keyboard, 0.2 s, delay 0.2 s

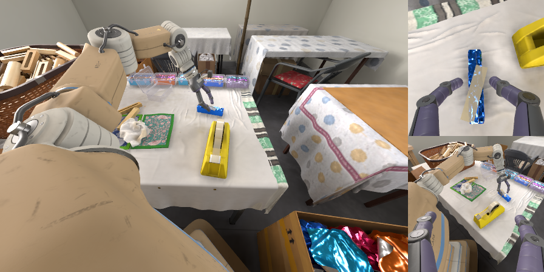R 160 33 90, -61 51 61, 74 8 67, 126, tips 0 -74 146, 0 74 147. L 27 370 550, 51 85 -15, -29 0 -96, 43, tips 0 30 146, 0 -30 147. Camera 419, 0 73 68, 100 0 0

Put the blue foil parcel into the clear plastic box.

L> f3 w1
